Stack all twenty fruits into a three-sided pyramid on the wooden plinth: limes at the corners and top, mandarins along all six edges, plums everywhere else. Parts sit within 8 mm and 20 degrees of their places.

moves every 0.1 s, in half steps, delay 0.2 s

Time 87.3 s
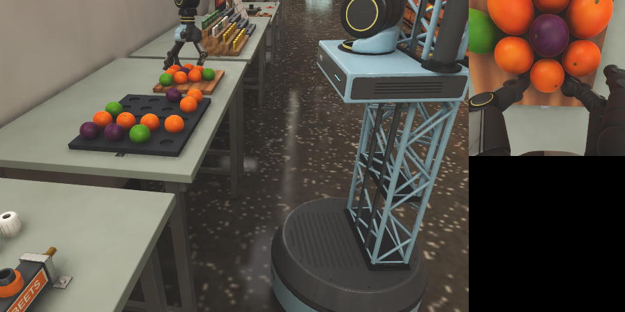C530 R451610640498599486402500517060t500457676i530604672m500540678r470604672e521469589

R473438440500498500500t500497500i500510492m500503500r500510492
R459448410503496499500i500506495r500506495
R451468388503494499500
R447482382503494499500
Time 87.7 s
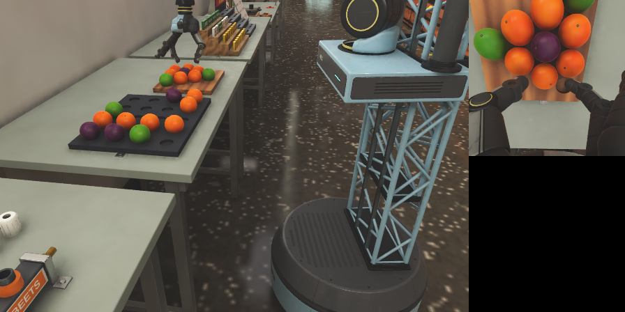C530 R448598634497599486401499517062t500456676i530622660m500542678r470622660e522462584

R448492380503492499500
R446496379503492499500
R446498379503492499500
R448498380505492498500
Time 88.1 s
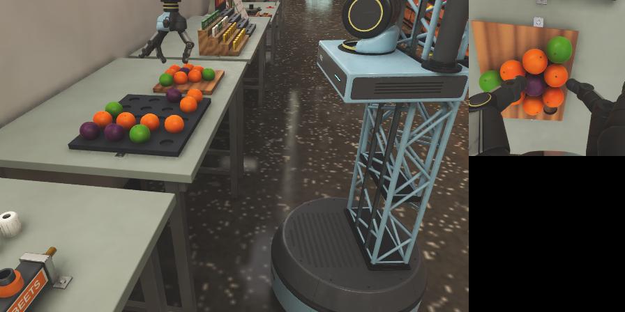C530 R436594608498599489401500512066t500454676i530624657m500544678r470624657e517455567

R448498380505492498500
R447498377504492500500
R445498381504490500500
R447498382504490500500
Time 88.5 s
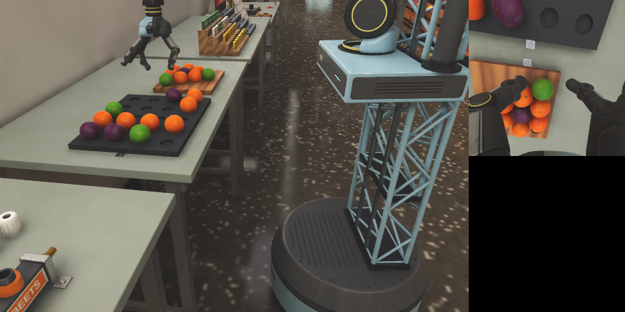C530 R425593583500600492400500506066t500454676i530624657m500544678r470624657e511455553

R446498379504492500500
R448498380504492502500
R448500380504492502500
R448502380504492500500
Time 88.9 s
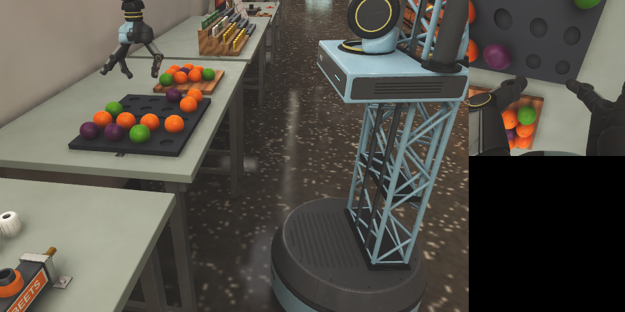C530 R416593561500600495400500501066t500454676i530624657m500544678r470624657e506456543

R451506388503492499500
R458512403502492501500
R469518430502494501500
R480520453502494501500
